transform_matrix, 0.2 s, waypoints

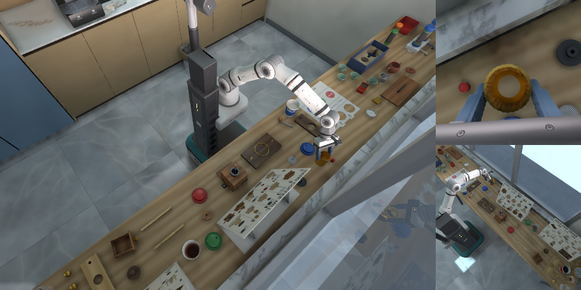R 60 -724 106, -16 -40 -90, -93 38 0, 57. Base. Camera -738 -782 1212, 34 37 -87, 75 -66 1
matrix: -0.343 -0.925 -0.161 0.060 -0.836 0.379 -0.396 -0.724 0.428 -0.001 -0.904 0.106; gripper: 0.057
base: 0.000 0.000 0.000

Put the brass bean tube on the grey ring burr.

matrix: -0.387 -0.904 -0.182 0.025 -0.817 0.427 -0.387 -0.688 0.428 -0.001 -0.904 0.135; gripper: 0.047
